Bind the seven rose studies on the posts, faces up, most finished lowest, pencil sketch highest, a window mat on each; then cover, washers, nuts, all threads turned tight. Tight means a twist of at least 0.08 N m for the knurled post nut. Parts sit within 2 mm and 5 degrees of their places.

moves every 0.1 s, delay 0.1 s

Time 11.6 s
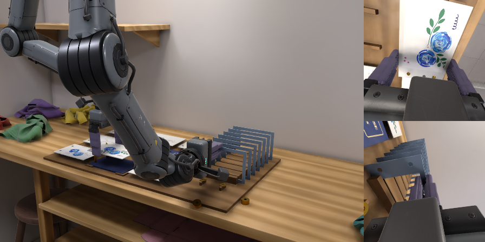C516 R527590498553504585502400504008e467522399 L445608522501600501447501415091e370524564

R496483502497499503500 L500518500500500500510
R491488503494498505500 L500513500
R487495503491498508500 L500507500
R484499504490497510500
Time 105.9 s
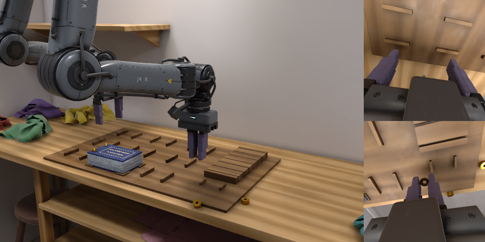C516 R507597492501600500585499447017e450530423 L435598584500600501447501415094e375527526

R456501530
R455501530
R455501530
R455501530
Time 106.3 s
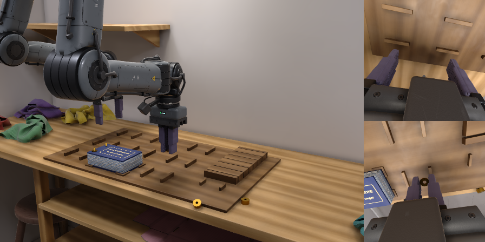C516 R487598504501600500585499447017e457530420 L435598584500600501447501415094e375527526

R455500530
R455500530
R455501530
R456500530
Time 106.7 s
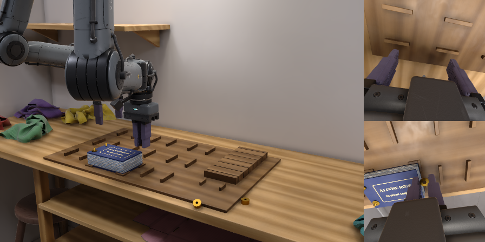C516 R467598517501600500585499447017e463532428 L435598584500600501447501415094e375527526

R456500529
R457500528
R459500527500499501500
R469500521
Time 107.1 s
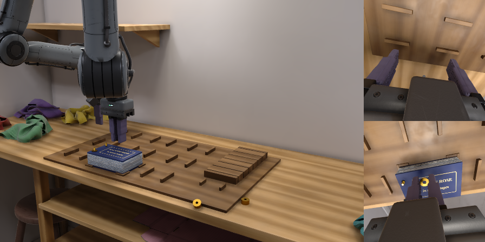C516 R446598531500600499585500448017e462532441 L435598584500600501447501415094e375527526

R479500514
R490500506 L501500499499500500500
R497500502 L500500500
hold
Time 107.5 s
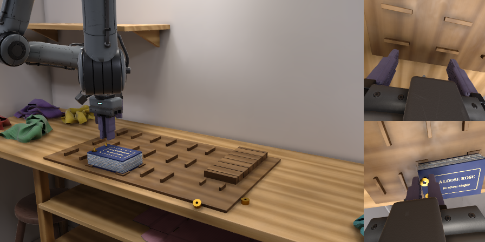C516 R443599533500600500585500448017e460532446 L435598584500600500447500415094e376527525

hold
hold
hold
R499501497
R498503495
